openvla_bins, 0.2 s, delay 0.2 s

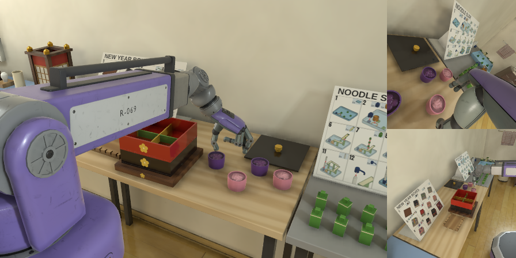R 110 54 963, -1 89 45, 99 6 -9, 68, tips 15 6 122, 24 89 123, 6 89 123, -8 32 78, -19 32 71. Base. Camera 619, 0 -89 -45

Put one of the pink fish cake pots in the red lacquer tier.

131 143 134 128 128 128 188 128 128 128 128 128 128 128 128 128 128 128 128 128 128 128 128 128 128
